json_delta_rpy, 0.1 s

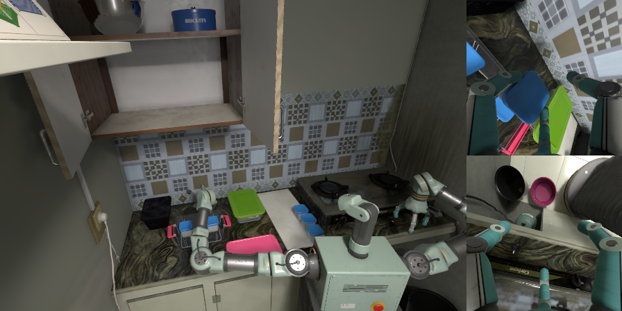R 325 -399 1014, 0 0 -100, 0 100 0, 118, tips 0 -67 147, 58 34 146, -58 34 146. L 484 645 1064, 79 21 -57, 55 15 82, 83, tips 0 49 146, 43 -24 146, -43 -25 147. Base. Camera -636 398 1864, 90 6 -43, 4 -100 -4

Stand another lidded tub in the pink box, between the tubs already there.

{"left": {"position": {"x": -5.0, "y": 7.0, "z": -4.0}, "grip": 0.48}}
